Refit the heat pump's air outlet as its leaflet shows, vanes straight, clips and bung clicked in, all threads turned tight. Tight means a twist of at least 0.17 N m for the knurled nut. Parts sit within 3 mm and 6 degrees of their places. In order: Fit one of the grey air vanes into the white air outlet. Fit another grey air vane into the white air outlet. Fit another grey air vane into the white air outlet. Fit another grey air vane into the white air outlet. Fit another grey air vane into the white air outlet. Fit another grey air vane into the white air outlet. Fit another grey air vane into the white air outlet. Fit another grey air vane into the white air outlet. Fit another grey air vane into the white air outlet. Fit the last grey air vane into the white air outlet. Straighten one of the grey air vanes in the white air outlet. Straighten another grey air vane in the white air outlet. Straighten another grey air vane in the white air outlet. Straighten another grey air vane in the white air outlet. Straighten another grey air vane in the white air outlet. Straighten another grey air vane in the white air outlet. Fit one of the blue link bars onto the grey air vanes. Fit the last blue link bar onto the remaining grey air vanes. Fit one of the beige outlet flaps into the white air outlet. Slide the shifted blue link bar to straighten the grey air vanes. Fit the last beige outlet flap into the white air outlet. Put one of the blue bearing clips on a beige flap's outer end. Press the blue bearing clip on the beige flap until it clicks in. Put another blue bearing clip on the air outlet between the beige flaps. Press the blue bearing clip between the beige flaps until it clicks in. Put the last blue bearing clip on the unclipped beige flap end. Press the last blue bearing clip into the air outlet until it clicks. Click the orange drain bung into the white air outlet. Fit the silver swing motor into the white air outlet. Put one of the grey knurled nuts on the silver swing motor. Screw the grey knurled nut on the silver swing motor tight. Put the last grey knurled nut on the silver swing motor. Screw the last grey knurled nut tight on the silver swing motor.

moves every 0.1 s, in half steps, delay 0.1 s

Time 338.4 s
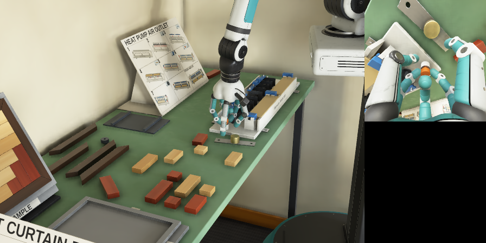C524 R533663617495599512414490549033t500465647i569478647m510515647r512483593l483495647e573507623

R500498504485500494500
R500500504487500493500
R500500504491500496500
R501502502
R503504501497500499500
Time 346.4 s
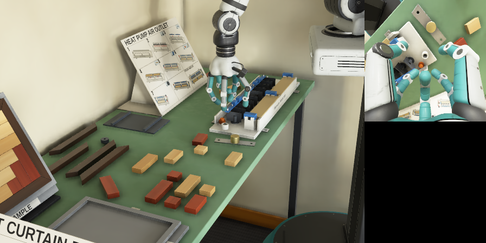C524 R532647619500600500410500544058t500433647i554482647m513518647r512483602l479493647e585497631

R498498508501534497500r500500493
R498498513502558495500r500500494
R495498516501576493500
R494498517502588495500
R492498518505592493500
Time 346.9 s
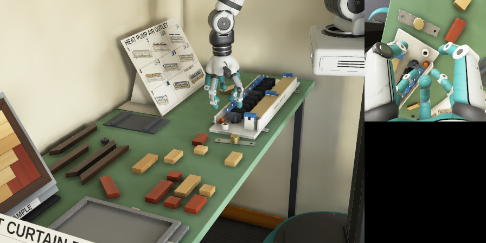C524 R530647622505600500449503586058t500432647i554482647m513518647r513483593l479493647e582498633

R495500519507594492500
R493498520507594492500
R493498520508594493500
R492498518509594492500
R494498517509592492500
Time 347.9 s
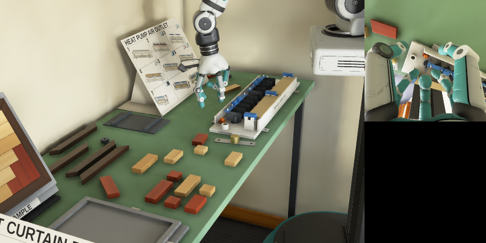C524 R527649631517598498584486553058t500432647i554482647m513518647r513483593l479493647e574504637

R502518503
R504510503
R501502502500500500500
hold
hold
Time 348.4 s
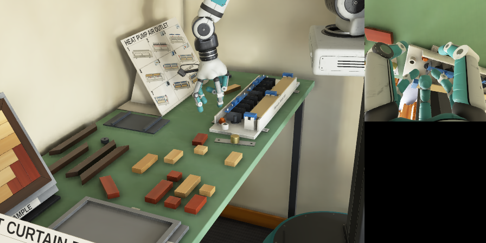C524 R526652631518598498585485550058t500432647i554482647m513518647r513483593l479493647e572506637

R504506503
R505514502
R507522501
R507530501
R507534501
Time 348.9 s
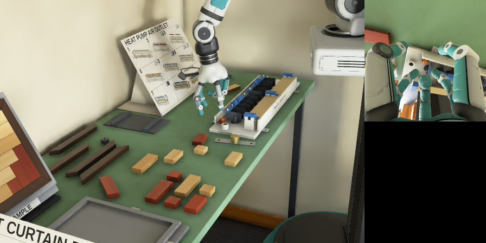C524 R527656631518598498585485550058t500432647i554482647m513518647r513483593l479493647e570507636

R507532501499500503500
R507526501
R507518501
R504508503
hold
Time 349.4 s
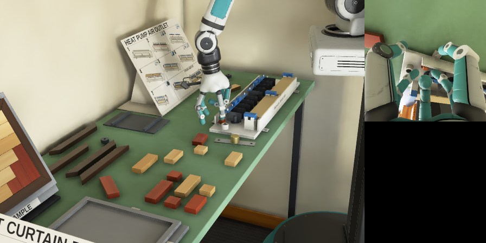C524 R528664631517599498585486550058t500432647i554482647m513518647r513483593l479493647e566512636

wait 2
R503500501
R503502501
R503506501
R503508501
R505510502
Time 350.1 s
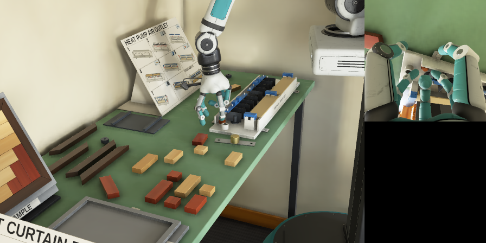C524 R528664631517599498585486550058t500432647i554482647m513518647r513483593l479493647e565512636

R505510502
R503508501
hold
hold
Rm501500499
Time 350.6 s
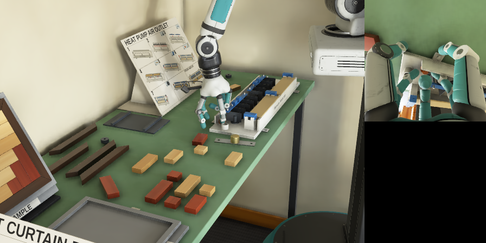C524 R529667631517599498585486550058t500432647i554482647m513518647r513483593l479493647e564514636

R503496501
hold
hold
Rm500500501
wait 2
Rm498497500l504501500
hold
Rm498497500l504501500
Rm497497500l504501500
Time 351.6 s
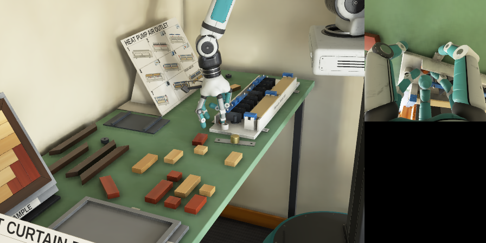C524 R529667630517599498585486550057t500432647i554482647m512516647r513483593l482494647e564514636

Rm498497500
Rl502501500
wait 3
Rm498497500l504501500
hold
Rm498497500
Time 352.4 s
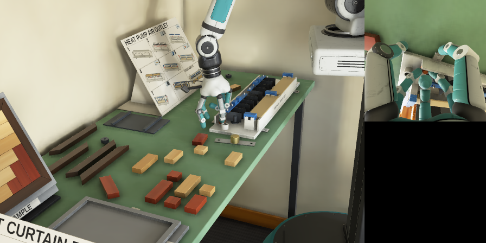C524 R529667630517599498585486550054t500432647i554482647m509512647r513483593l486495647e564514636

Rm497496499l504502499
Rl506503498
Rm496495498l506503497
Rm495494496l507504496
Rm494494496
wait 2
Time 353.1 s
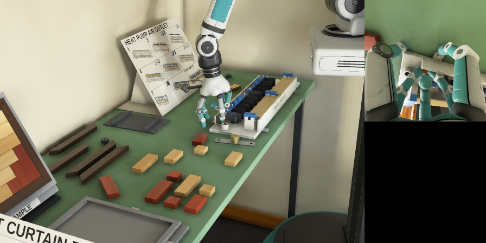C524 R529666630517599498585486550053t500432647i554482647m508511648r513483593l487496648e564514636

R502494503
R502484503
R504460503
R506434506497498504500
R509414516491492512500
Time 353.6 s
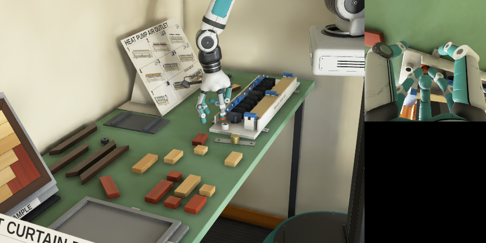C524 R529661631517599498585487550053t500432647i554482647m508511648r513483593l487496648e567511636

R515412526486486520500
R519428533482482526500
R519450538480480530500
R515474535482482529500
R512490530487484526500
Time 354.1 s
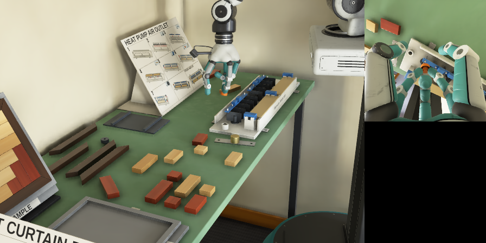C524 R532642639494598483576516563053t500432647i554482647m508511648r513483593l487496648e590494645

R511498528488484523500
R510500526489484522500
R510500526490486524500
R509500525490486524500
R508498526491486526500
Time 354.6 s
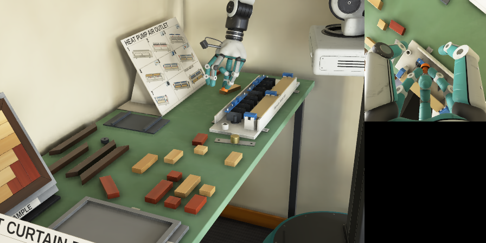C524 R534642645476593471561537570052t500432647i554482647m508511648r513483593l487496648e593493651

R506500527491486528500
R507500528491486528500
R503500530491484533500
R500500532491482537500
R493502532491482542500
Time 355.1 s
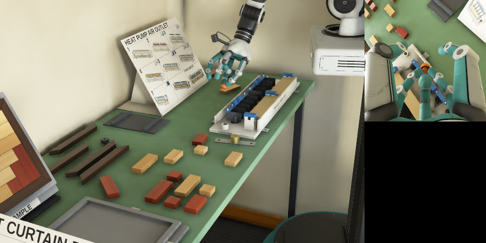C524 R534642652456580459538558573052t500432647i554482647m508511648r513483593l487496648e591496662

R486500528492484543500
R483500523493486545500
R479502519493486545500
R473502513495488540500
R471500505497492531500
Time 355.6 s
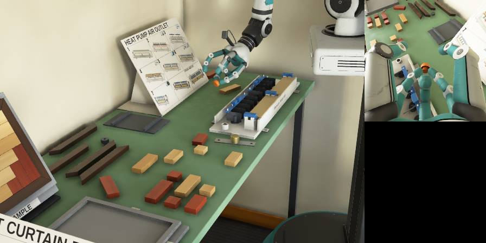C524 R529642658437558448505570571052t500432647i554482647m508511648r513483593l487496648e585505676

R468500500497496520500
R466500496499498510500
R466498492
R466498492
R465510490
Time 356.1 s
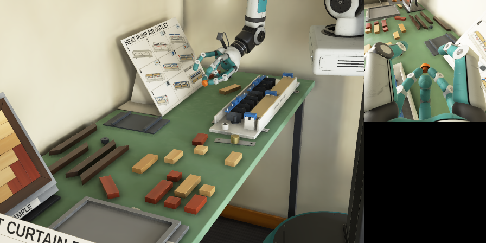C524 R518642657432549445494571570052t500432647i554482647m508511648r513483593l487496648e578512679

R464526488
R464550488
R465572487
R474582490
R484578493
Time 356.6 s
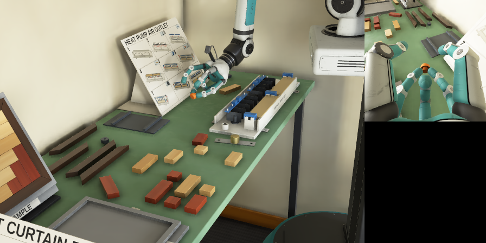C524 R508657654432549445494571570052t500432647i554482647m508511648r513483593l487496648e565526680

R494556497
R499530498
R503510501
R503502501
hold
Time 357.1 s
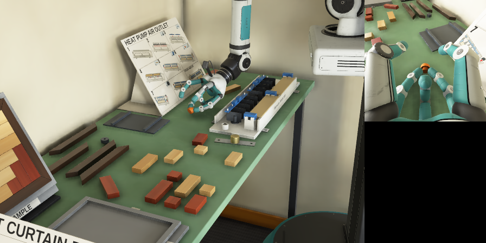C524 R507666653432549445494571570053t500432647i554482647m508511648r513483593l487496648e561534681

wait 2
R502500499
R503502501
R503506501
R503508501
R502510499
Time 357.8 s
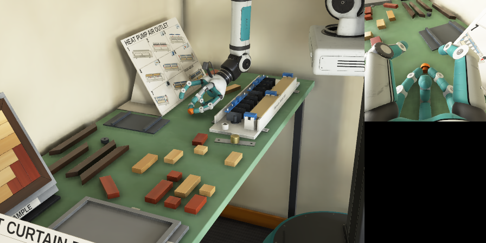C524 R507667653432549445494571571053t500432647i554482647m508511648r513483593l487496648e560535682

R502510499
R500510500
R501506502
R503504501
hold
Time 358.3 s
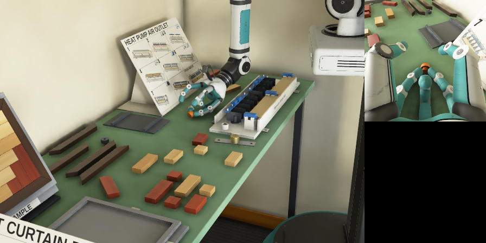C524 R507670653432549445494571570052t500432647i554482647m508511648r513483593l487496648e559538682

hold
hold
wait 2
R501500497
hold
hold
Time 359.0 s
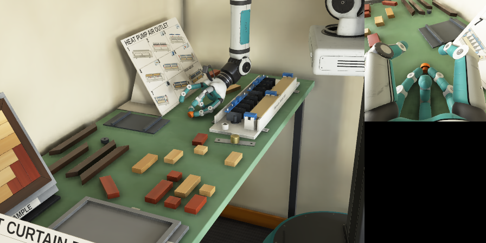C524 R507670653432549445494571570052t500432647i554482647m509510648r513483593l488495647e559538682

hold
R504504503500498500500
R507508505
R507510505
R506510503
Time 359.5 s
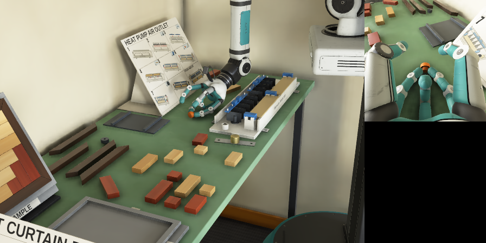C524 R508671654432549445493571570052t500432647i554482647m509510648r513483593l488495647e559540683

R506510503r499501501l500502499
R506512503m495497498r498503503l501503499
Rm496498498r498503503l501505498
Rm497498498r499503503l501507498
Rr499502505l502507498
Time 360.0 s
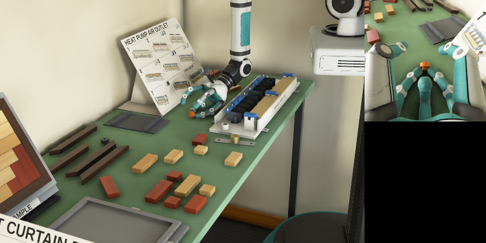C524 R508672654433549445494570571053t500432647i554482647m509508647r514481587l488493647e559540684

hold
R503508501m502503500r500502507l495502500
Rr499502507
Rm501504500r499502507l495503500
Rm500505500l495503500
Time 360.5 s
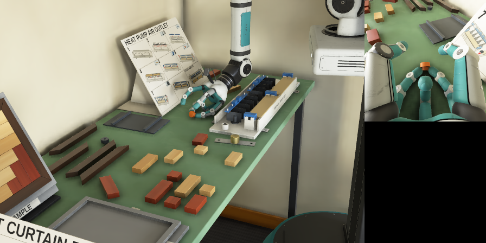C524 R508672654433550445494570571056t500432647i554482647m512509646r515480588l488493645e559540684

Rr499502505
Rm499506500r498502503l495504500
Rr498503502l495504500
hold
hold
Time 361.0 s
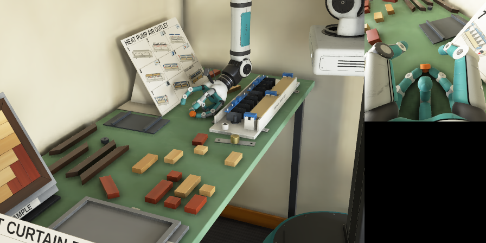C524 R508672654433549445494570571056t500432647i554482647m512511645r514480586l487493643e559540684

hold
R507502505
R512494509
R520484514m504506503r499502506l492496504
R523472517m506506504r499501508l493494504
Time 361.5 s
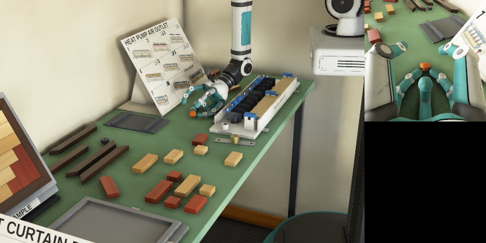C524 R510671656433549445494570571056t500432647i554482647m512515646r513482590l483495644e561539685

R523466517m506505503r499501506l493494504
R523468517m501503500r499501502l496499501
R516478512l498502500
Rm498501499
Rm498501499r500500499l500502499
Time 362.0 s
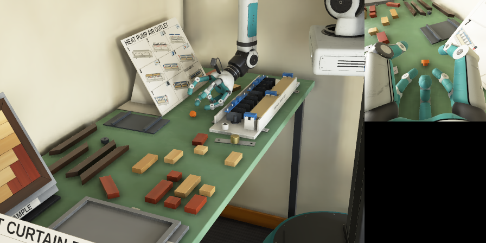C524 R515665659432549445494571571059t500432647i554482647m516519648r512483594l477491647e566533688

R502498499
R500498500
R500500500
R501498502
R507490505
R507490505
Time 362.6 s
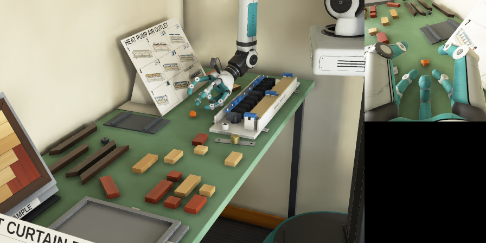C524 R515665660432549445493571570059t500432647i554482647m514520647r512483593l477492646e566533688

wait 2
R503498501
hold
R502492499
R500486500502500499500
R500464500507500492500
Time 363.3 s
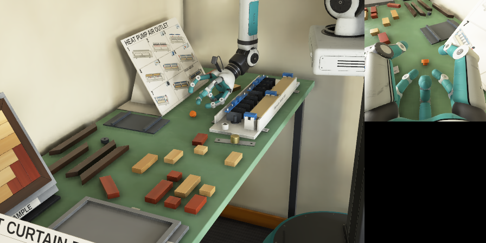C524 R515663660432549445494571570059t500432647i554482647m514520647r512483593l477492646e567531688

R502438499513500483500
R501422497518500479500
R501422497520500475500
R501440497523500471500
R499464498524500470500
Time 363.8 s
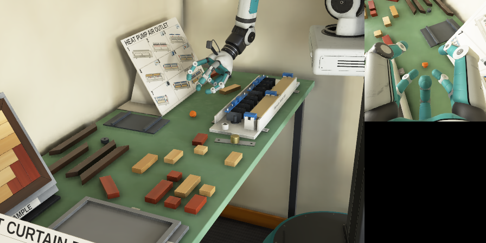C524 R515647660443568454505560580059t500432647i554482647m514520647r512483593l477492646e580506671

R499484498523500471500
R499494498523500471500
R499496498523500471500
R499496498523500471500
R501496497522500474500
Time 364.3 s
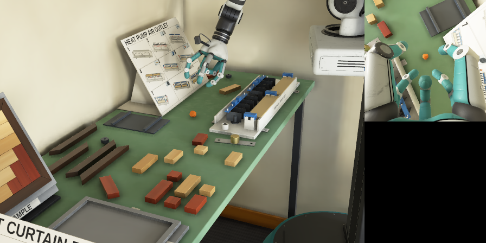C524 R515644660462587469518540590059t500432647i554482647m514520647r512483593l477492646e584500661

R500496500519500478500
R500498500518500476500
R500500500520500475500
R500498500520500475500
R500498500520500475500
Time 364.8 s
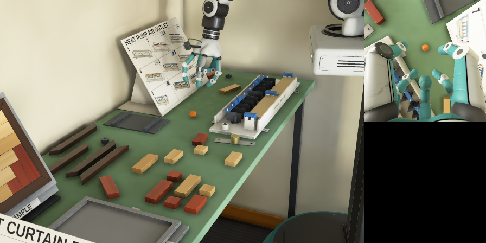C524 R515644660483598486524518595059t500432647i554482647m514520647r512483593l477492646e582499654

R503498501519500478500
R503500501514502485500
R501498502507502492500
hold
hold
